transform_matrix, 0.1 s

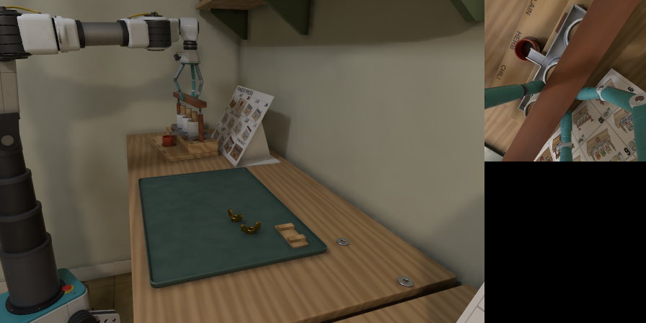R 702 -112 224, -3 1 -100, 92 -38 -3, 38, tips 0 -36 199, 15 12 198, -17 12 197. Base. Camera -258 -1252 426, 71 62 -32, 66 -75 1
matrix: 0.380 0.924 -0.029 0.702 0.925 -0.380 0.009 -0.112 -0.002 -0.030 -1.000 0.224; gripper: 0.038; thumb: 0.000 -0.036 0.199; index: 0.015 0.012 0.198; middle: -0.017 0.012 0.197
base: 0.000 0.000 0.000

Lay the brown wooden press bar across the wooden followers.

matrix: 0.381 0.924 -0.029 0.700 0.925 -0.381 0.009 -0.112 -0.002 -0.031 -1.000 0.221; gripper: 0.023; thumb: 0.000 -0.021 0.196; index: 0.014 0.000 0.196; middle: -0.018 0.003 0.196
